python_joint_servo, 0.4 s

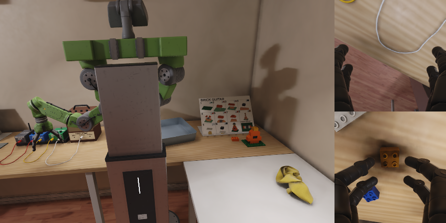R joints -48 31 12 53 141 114 83, 453 210 37, 6 2 -100, -31 95 0, 46, tips 19 -31 147, 18 31 147, -18 31 147, -18 -30 146. L joints 79 -22 69 68 65 -154 107, 156 569 134, 0 0 -100, 51 -86 0, 126, tips 18 74 147, 18 -74 147, -18 -74 147, -18 74 147. Torso joints 748. Base. Camera -912 -102 673, 94 -6 -33, -8 -100 -4
right.servo_j([-0.846, 0.542, 0.210, 0.927, 2.453, 1.983, 1.449])
right.gripper.move(0.046)
right.move_thumb(0.019, -0.031, 0.147)
right.move_index(0.018, 0.031, 0.147)
right.move_middle(-0.018, 0.031, 0.147)
right.move_ring(-0.018, -0.030, 0.146)
left.servo_j([1.371, -0.385, 1.208, 1.184, 1.130, -2.681, 1.867])
left.gripper.move(0.126)
left.move_thumb(0.018, 0.074, 0.147)
left.move_index(0.018, -0.074, 0.147)
left.move_middle(-0.018, -0.074, 0.147)
left.move_ring(-0.018, 0.074, 0.147)
torso.move(0.748)
base.move(0.000, 0.000, 0.000)

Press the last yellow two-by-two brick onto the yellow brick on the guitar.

right.servo_j([-0.842, 0.561, 0.166, 0.899, 2.499, 1.895, 1.491])
right.gripper.move(0.024)
right.move_thumb(0.019, -0.018, 0.147)
right.move_index(0.018, 0.018, 0.147)
right.move_middle(-0.018, 0.018, 0.147)
right.move_ring(-0.018, -0.019, 0.146)
left.servo_j([1.371, -0.385, 1.209, 1.184, 1.131, -2.682, 1.867])
